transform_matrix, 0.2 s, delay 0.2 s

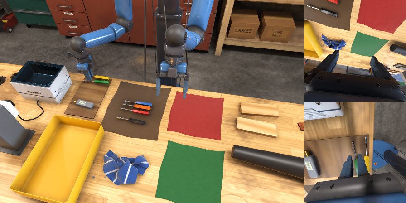R 371 -397 938, 0 0 -100, -100 -2 0, 17. L 619 91 1144, 47 0 -88, 0 100 0, 94. Camera 1181 131 1799, -61 -13 -78, -16 99 -4
right matrix: 0.019 -1.000 -0.002 0.371 -1.000 -0.019 -0.001 -0.397 0.001 0.002 -1.000 0.938; gripper: 0.017
left matrix: -0.884 0.003 0.468 0.619 0.003 1.000 -0.002 0.091 -0.468 0.000 -0.884 1.144; gripper: 0.094

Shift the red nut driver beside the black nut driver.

right matrix: 0.017 -1.000 -0.002 0.371 -1.000 -0.017 -0.004 -0.398 0.004 0.002 -1.000 0.937
left matrix: -0.886 -0.032 0.462 0.617 -0.031 0.999 0.009 0.086 -0.462 -0.007 -0.887 1.140
